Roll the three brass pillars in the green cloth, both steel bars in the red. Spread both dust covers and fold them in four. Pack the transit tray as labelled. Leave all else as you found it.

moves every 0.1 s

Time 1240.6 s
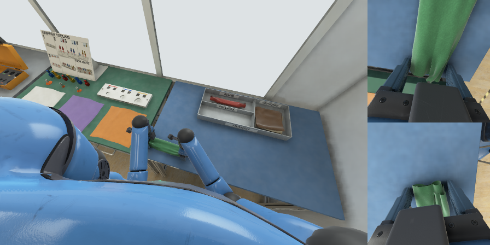C560 R504702316500600500471500404075e546651248 L451702334500600500471500404075e455653254

hold
hold
hold
R500500500500500500492 L501500500500500500492
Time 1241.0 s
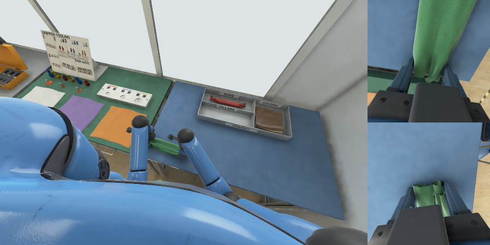C560 R504702316500600500471500404054e546651248 L451702334500600500471500404053e455653254

hold
R499500500
hold
R500499500500500500492 L500500499500500500492
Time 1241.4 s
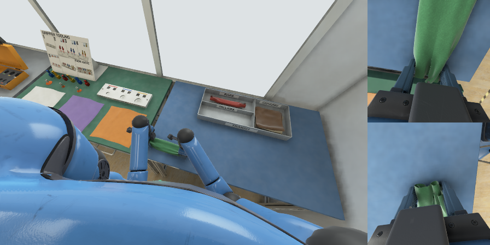C560 R504702316500600500471500404046e546651248 L451702334500600500471500404045e455653254

R500499500
hold
hold
R500500500500500500492 L501500500500500500492
R499500500
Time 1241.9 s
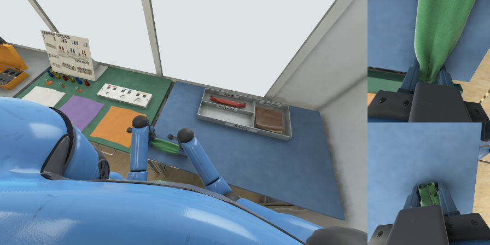C560 R504702316500600500471500404036e546651248 L451702334500600500471500404036e455653254

hold
hold
R500500500500500500492 L500499499500500500493
hold
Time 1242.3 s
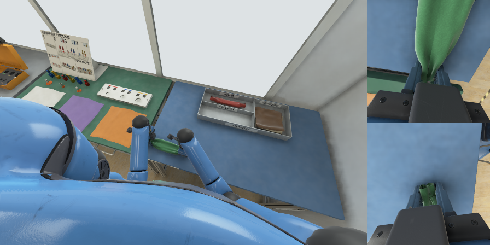C560 R504702316500600500471500404028e545651248 L451702333500600500471500404029e455653254

hold
L501500500
R500500500500500500493 L501500500500500500493
hold
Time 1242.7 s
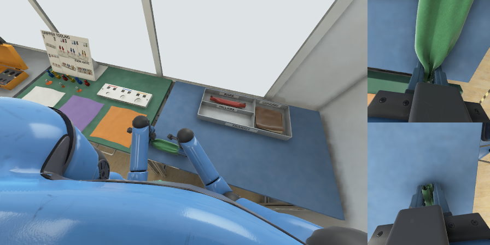C560 R504702316500600500471500404021e545651248 L452702333500600500471500404022e455653254

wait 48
R499500500500500500493 L500500500500500500492
hold
L500500499
R500499501
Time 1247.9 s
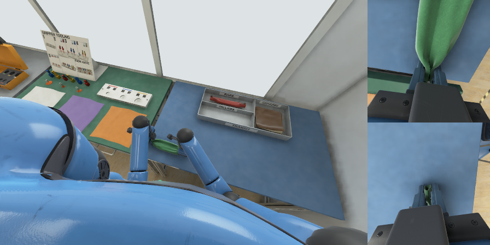C560 R504702316500600500471500404014e545650248 L452702333500600500471500404014e455653254

hold
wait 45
R500500499500500500493 L500499500500500500493
R500500499500500500493 L501499500500500500493
R500500500500500500493 L501500500500500500493
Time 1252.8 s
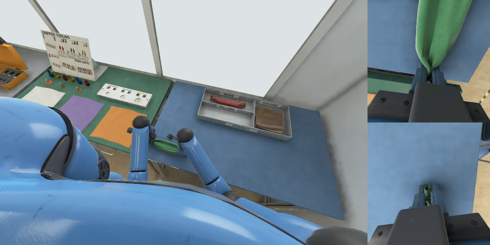C560 R504702316500600500471500404014e545650249 L452702333500600500471500404011e455653254

hold
hold
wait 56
R500497500 L500497500
R500494500 L500495500
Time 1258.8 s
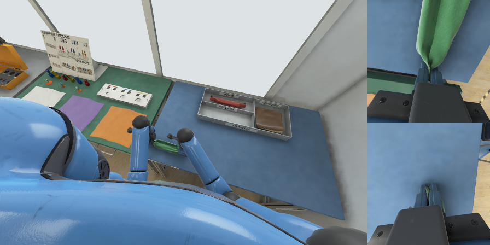C560 R504701316500600500471500404008e545650249 L452701333500600500471500404008e455653254

R500493500 L500494500
R500493500 L500493500
R500493500 L500492500
R500493500 L500493500
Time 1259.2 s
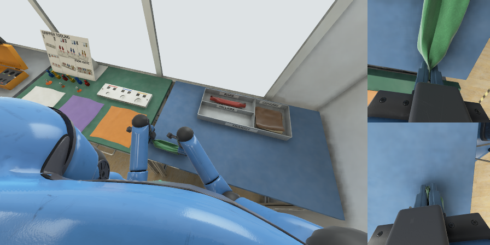C560 R503699316500600500471500404008e545650249 L452698333500600500471500404007e455653254

R500493500 L500494500
R500494500 L500494500
hold
hold
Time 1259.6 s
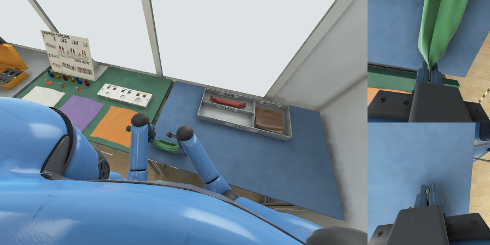C560 R503697316500600500471500404008e545650249 L452697333500600500471500404007e454653254

hold
hold
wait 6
R501498500 L501498500
R503498501 L502498501
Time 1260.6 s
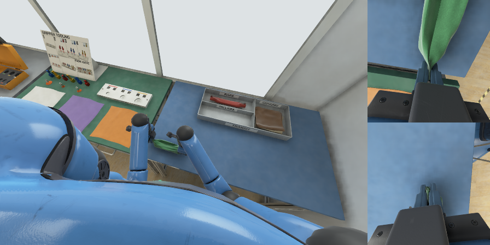C560 R504697317500600500471500404008e545650249 L452696333500600500471500404007e455653255

R505498502 L504498502
R506497503501500500500 L506498503
R508497504 L508497504501500500500
R511497505501500500500 L510497505
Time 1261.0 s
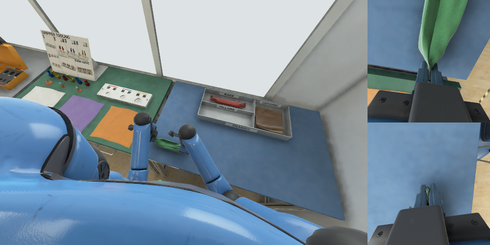C560 R507696318500600501471501404008e545650249 L455696335500600501471501404007e454653256

R513496506 L512496506501500499500
R513496506501500500500 L513495507501500499500
R514496507502500499500 L514495507
R515496507 L514496507501500500500
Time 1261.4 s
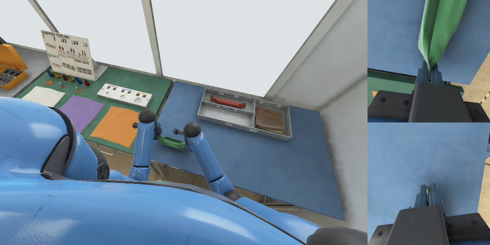C560 R513695321501600503471503404008e547650249 L461695338500600502471502404007e454653258

R516497507 L515497506502500499500
R517497506501500500500 L517497506
R520497506 L519497506
R521497506502500500500 L521497506501500500500
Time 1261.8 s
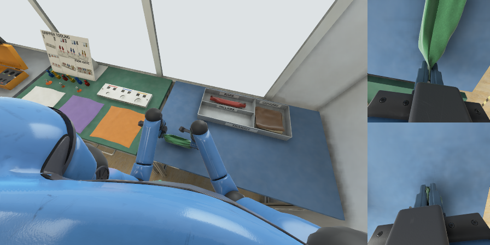C560 R521694324501600504471504404008e549651249 L469694341501600504471504404007e455653261

R522497506 L522497506501500499500
R523498505501500499500 L523497506501500499500
R523498505501500499500 L523498506501500499500
R523498506 L523498505501500499500
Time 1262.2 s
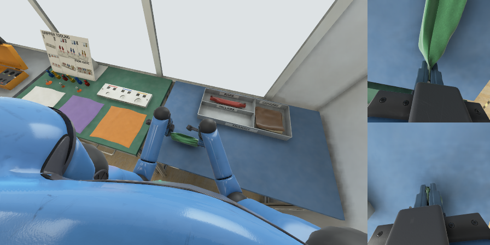C560 R531693327502600505471506405008e551651249 L479694343502600505471505404007e456653265

R524498506501500500500 L523498505501500499500
R524498506502500499500 L523498506502500499500
R524498505 L523498506
R523498505 L523497506
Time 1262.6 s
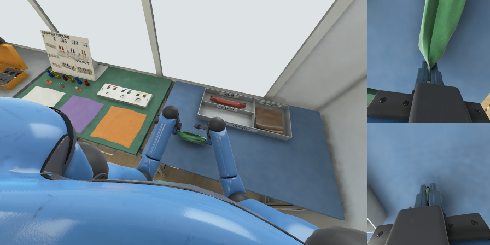C560 R541693330502600507471507405008e553651249 L489693346502600507471508404007e458653269

R523498505501500500500 L523498506501500500500
R524498506502500500500 L523498506
R524498506502500499500 L523498505501500499500
R523497505 L523497505502500499500
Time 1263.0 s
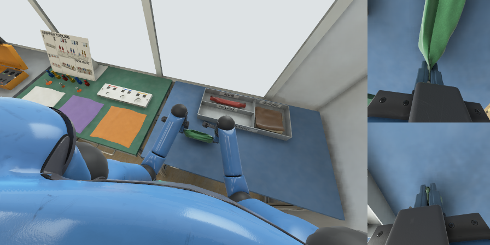C560 R551693333503600509471509405008e555651249 L500693349502600509471509405007e461652274

R523497505501500499500 L522498505
R522497505 L522497505501500499500
R521497505501500500500 L521497505501500499500
R521497504502500500500 L520497505
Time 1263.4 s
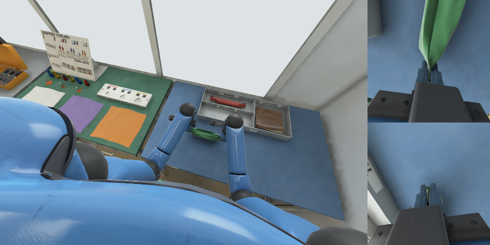C560 R561692335503599510471511405008e557651251 L509692351503599510471511405007e465651278

R520497504 L520497504501500499500
R520497504501500499500 L520496504
R519496504501500499500 L519496504501500499500
R519497503 L518497504502500500500
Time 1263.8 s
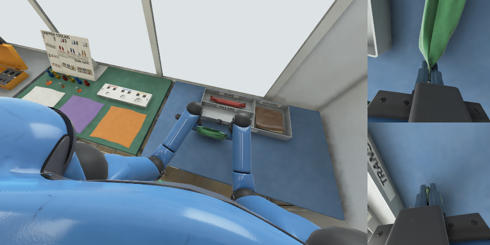C560 R570691337504599512471512405008e559650252 L518691353504599512471512405007e470649282

R519497503502500500500 L518497504
R520497504 L519496504501500499500
R520496504501500499500 L519497504501500499500
R519496504501500499500 L519497504
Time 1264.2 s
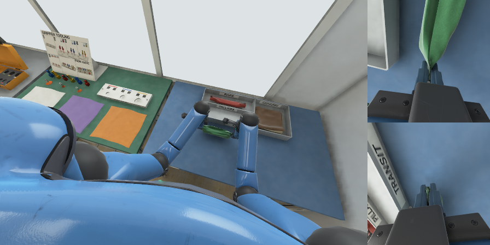C560 R578691339504599513472514405008e562650254 L527691355504599513471514405007e474648285

R517497503 L517497503501500499500
R515497502501500499500 L515496503
R513497502 L512497502501500500500
R510497502501500500500 L509497502501500500500
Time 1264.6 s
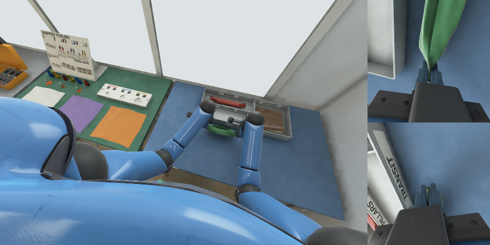C560 R585690340505599514472515405008e563649255 L533690356504599514471515405007e478646288

R507498501 L506498501
R504498500 L503498500
L501498500
hold
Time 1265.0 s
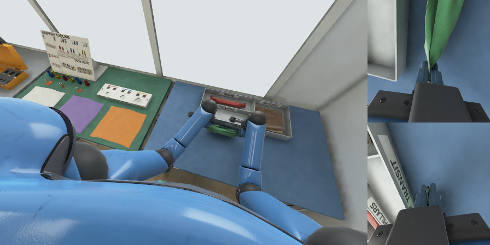C560 R586690340505599515472515405007e564649256 L535690356504599515471515405007e480645289

hold
hold
hold
hold
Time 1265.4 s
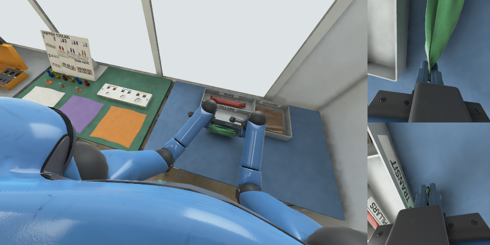C560 R586690340505599515472515405007e564649256 L535690356504599515471515405007e480645289

L499498499
hold
L499499499
hold
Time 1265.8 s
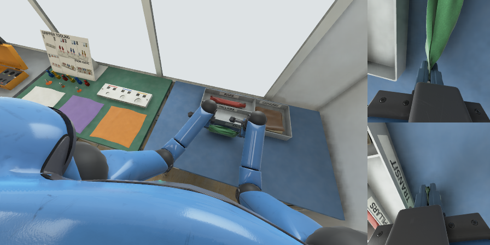C560 R586690340505599515472515405007e564649256 L534690356504599515471515405007e479645289

hold
hold
hold
hold
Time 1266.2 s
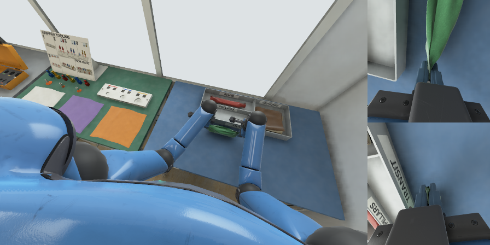C560 R586690340505599515472515405007e564649256 L534690356504599515471515405007e479645289

hold
hold
hold
hold
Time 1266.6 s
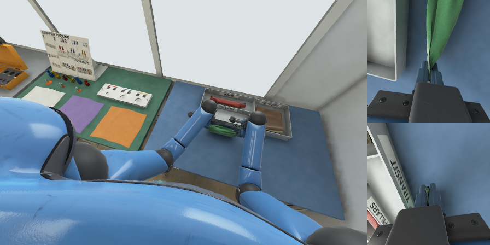C560 R586690340505599515472515405007e564649256 L534690356504599515471515405007e479645289

hold
hold
R500496500501500500500 L499496500501500499500
R501494500 L500493500
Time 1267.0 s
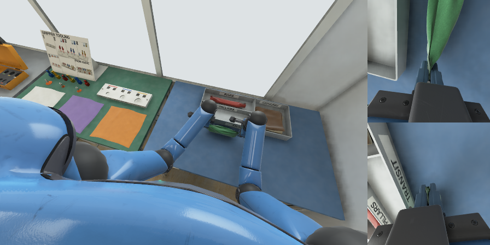C560 R586689341505599515472516405007e564649256 L534689356505599515472516406007e479645288

R501490500502500499500 L500490500502500500500
R501486501 L501487500502500500500
R501484500502500499500 L501485501502500499500
R502483501503500499500 L501483501503500499500
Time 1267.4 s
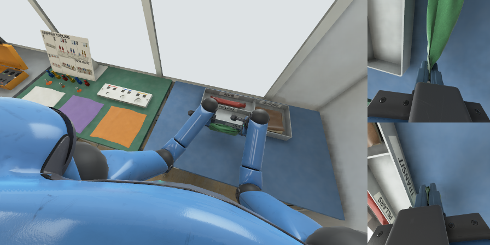C560 R587684341506598518472519406007e564649256 L535684357506598518472519406007e479645288

R502483501503500500500 L501482501503500499500
R502483502503500500500 L502483501503500499500
R502485503503500499500 L502485504503500499500
R503488506 L502488507
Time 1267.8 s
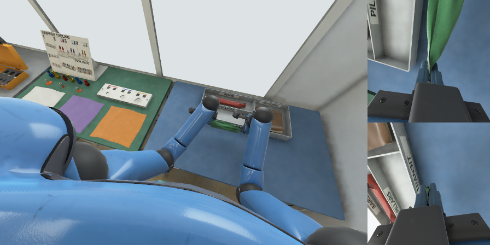C560 R588678343507597522472524407007e565649257 L536678358507597522472524407007e480645289

R504491510501500500500 L503491511
R505494514 L505495513501500500500
R506496516 L506496515
R506497516 L505497516
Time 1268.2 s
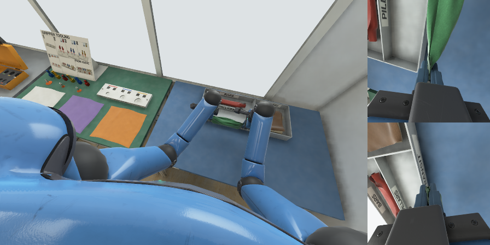C560 R590676349507597523472524407007e566647262 L538676364507597523472524407007e483642293

R506497515 L506496516
R506496516 L505497515
R506496516 L505497516
R506497515 L505497516
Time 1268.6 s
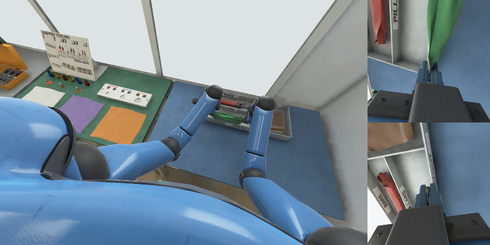C560 R593675356507597523472524407007e568643269 L541675372507597523472524407007e486638298

R505498515 L505498515
R505498515 L505498515
R505499514 L505499514
R505499514 L504499514499500500500
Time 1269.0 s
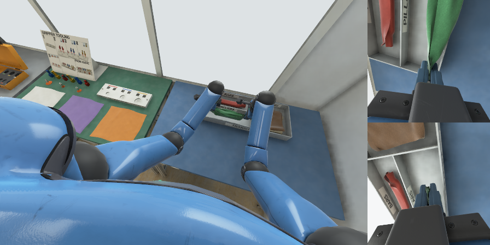C560 R595676363507597523472524407007e570640275 L543676379507597523472524407007e489634303

R504500513500500500500 L504500514
R504499514 L504500514
R504500514500500500500 L504500513
R504501512 L503500512
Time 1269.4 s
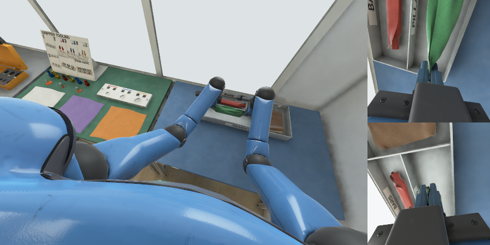C560 R597677369507597522472523407007e572636280 L545677385506597522472523407007e492629309

R503503509500500500500 L502503509500500500500
R502505505 L502505506
R501507503500500500500 L501507503499500500500
R501509500 L500509501
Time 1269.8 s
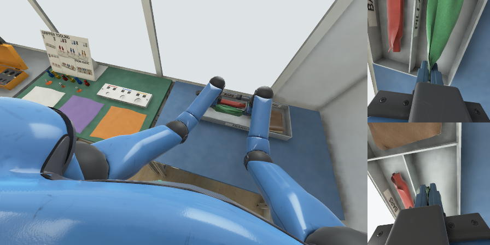C560 R598680372507598521472522407007e573634283 L546680388506598520472521407007e494626312

R500510499499500500500 L499511500
R500511499 L499511499
R500509500 L499509499
R500508499 L499508499
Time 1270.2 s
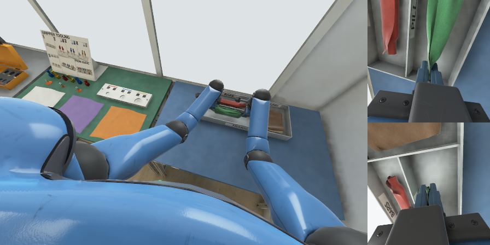C560 R598685372507598520472521406007e573633283 L546685388506598521472521407007e494626312

R500505499 L500506500
R500503499 L500503500499500500500
hold
L499498499
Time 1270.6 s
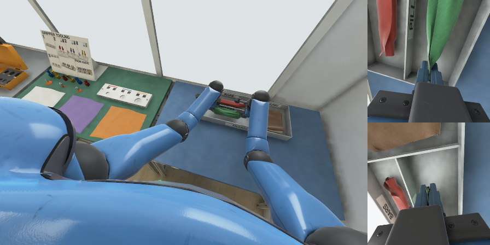C560 R598687372507598520472521406007e572634283 L546687388506598519472520406007e494625313

hold
hold
hold
hold
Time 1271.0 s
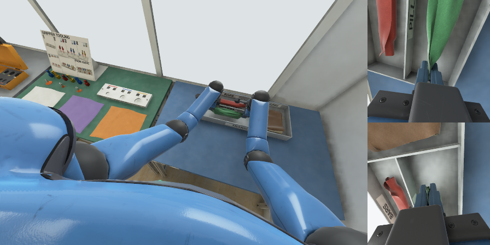C560 R598687372507598520472521406007e573634283 L546687388506598519472520406007e494625312

hold
hold
hold
hold
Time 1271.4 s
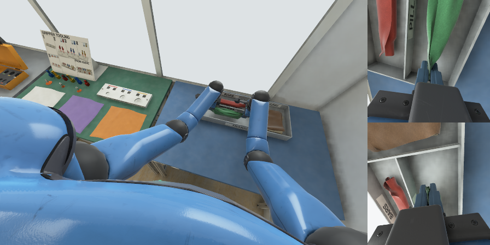C560 R598687372507598520472521406007e573634283 L546687388506598519472520406007e494625312

R500500499500500501500 L500501500
R500503499 L500503500
R500505500 L499504499
R499505500499500500500 L499505499
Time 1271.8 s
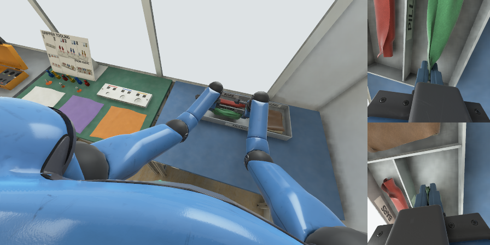C560 R598689372506598520472521406007e573633283 L546689388506598519471520406007e494625313

R499505499 L499506499
R500505499 L500505500499500500500
R500506499 L500506499
R500505500 L499506499
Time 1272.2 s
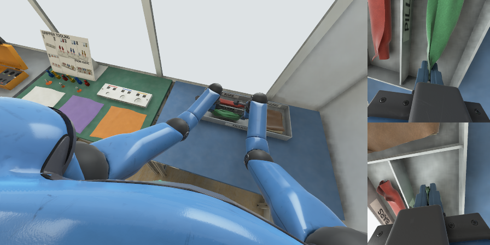C560 R598693372506598519472520406007e573633284 L546693388506598518471519406007e495624314

R500505499 L499506499
R500505499499500500500 L500505500
R500506499 L500505499
R500505500 L500505499499500500500
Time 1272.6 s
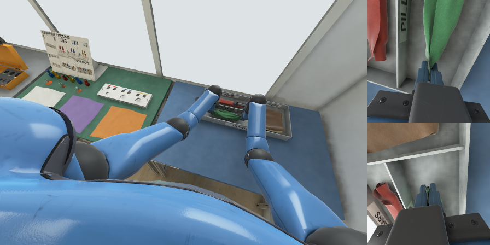C560 R598695372506598518472519406007e573632285 L546695388506598518471519406007e495623314

R500505499 L500505500
R500505499499500501500 L500504501
R499505499 L499505499
R499504500 L500505499499500500500
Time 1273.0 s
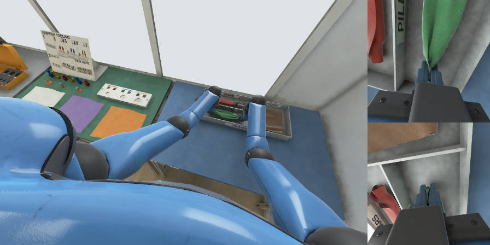C560 R598697372505598517472518406007e573632285 L546697388506598517471518406007e496622315

R499504500 L500505499
R500503500 L500503500
R500502500
hold
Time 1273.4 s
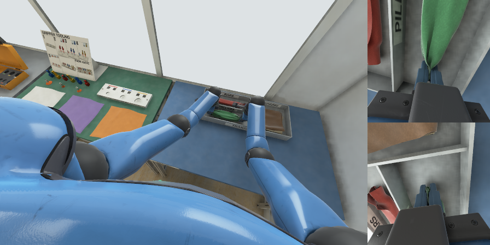C560 R598699372505598517472518406007e574632286 L546699388506598517471518406007e496621316

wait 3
R500500500500500500505 L500501500500500501505
hold
R501500501500500500514 L501499501500500500515
R501499502
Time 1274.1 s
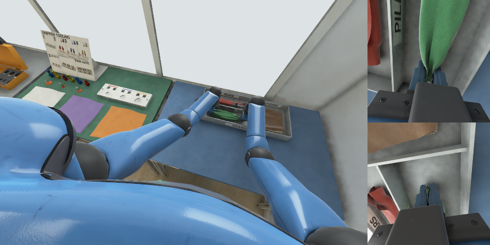C560 R598699372505598517472518406007e574631286 L546699388505598517471517406022e497620317

R500499502500500500525 L500499502500500500510
R500499501
R500498501500500500509 L500498501500500500508
R501498501 L500498501
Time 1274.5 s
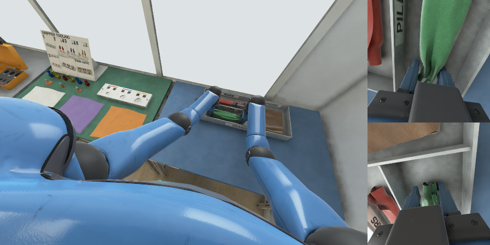C560 R598699373505598517472518406041e574631287 L546699389505598517471517406041e497619317

R501498501500500500508 L500498501500500500509
L500498501
R501499500500500500504 L499498501500500500504
R503499499 L497498501
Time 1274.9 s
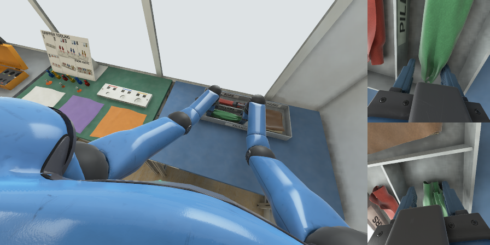C560 R599698374505598517472518406053e574630287 L546698389505598517471517406054e497618318

R505498499 L495498502
R506497498 L494498502
R507495497 L493497501
R506493496 L493493501
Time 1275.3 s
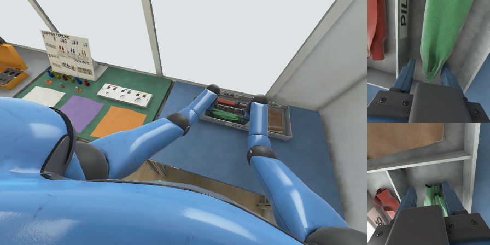C560 R602697373505598517472518406053e575630287 L544697390505598517471517406054e495620317

R504490496 L494490500
R503489497 L495488499501499500500
R503487497 L496488498
R503487497501500499500 L496487499
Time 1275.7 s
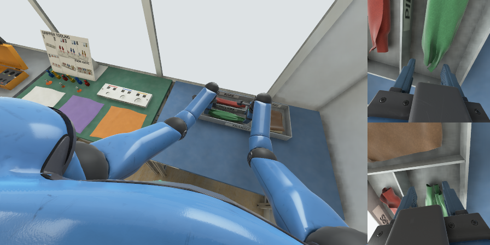C560 R603692371505598517472518406053e576632285 L542692390505598517472518406054e493624315

R503488496 L496488499
R503488496 L496488499501501499500
R502487495 L495487497
R500487492501500500500 L494487493501500500500
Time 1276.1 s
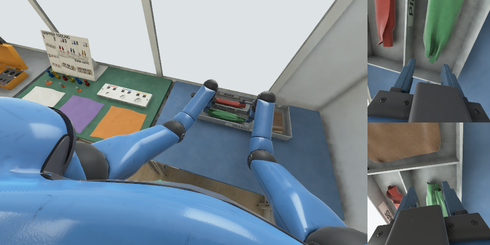C560 R604687370506598518472519406053e576633283 L539687389506598518471519406054e490628313

R498486488502500500506 L494486489502499500506
R496486484503500499500 L493486484502500499500
R495485482503500499500 L492486482502500499500
R494485481502500499500 L492486482503500499500
